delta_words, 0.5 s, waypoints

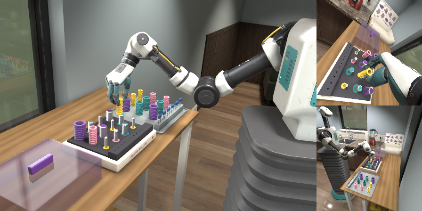R -113 432 1007, 0 100 0, -62 0 -79, 16, tips 15 31 124, 24 62 126, 6 62 125, -10 42 56, -22 41 51. Base. Camera 601, 3 40 92, 100 -7 0

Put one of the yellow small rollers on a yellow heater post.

R left 26 up 9 near 127 ccw 9 close 15t501511497i499493498m500495498r500500500l501499501 B500500500
